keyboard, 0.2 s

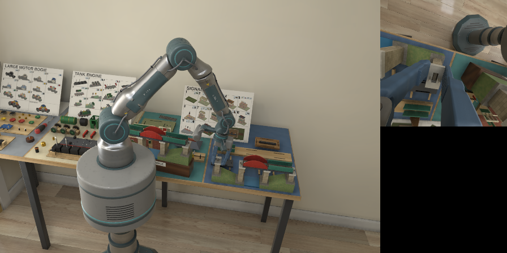R 170 986 1316, -11 99 2, -98 -11 16, 30. Base. Camera 1102, 3 52 86, 100 -5 0

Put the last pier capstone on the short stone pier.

> f3 x30
